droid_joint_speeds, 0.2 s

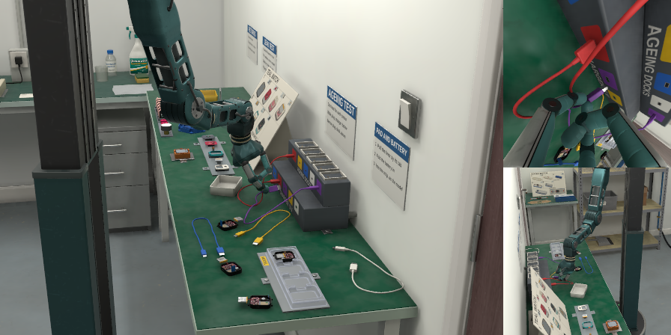R joints -58 14 68 3 -69 104, 357 296 49, 50 -30 -82, 48 -69 54, 8, tips 0 -10 152, -18 -11 99, -5 3 147. Torso joints 836. Base. Camera 294 -1477 775, 1 94 -35, 100 -1 1

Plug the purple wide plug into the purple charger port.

[-0.06, 0.09, -0.13, -0.16, 0.06, 0.48, 0.92, 0.000, 0.000, 0.000, 0.000, 0.000, 0.000, 0.000, 0.000, 0.000, 0.000, 0.000, 0.000, 0.00]
